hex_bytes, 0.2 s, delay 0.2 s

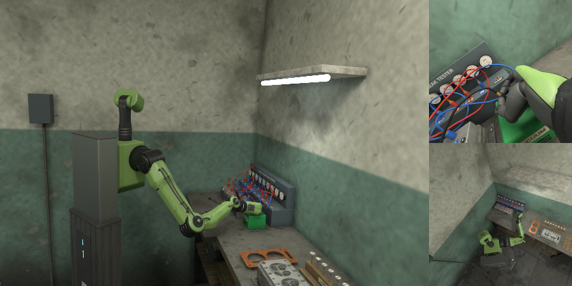R 274 606 1507, 31 40 86, 94 0 -34, 1, tips 16 36 105, 18 57 108, 6 46 62, -10 43 56. Base. Camera 1513, 1 16 99, 100 -5 0

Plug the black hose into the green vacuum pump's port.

7EF7DC7E480E7FE7FAFFF7F97D981A7F982D821800800800800800800800800800
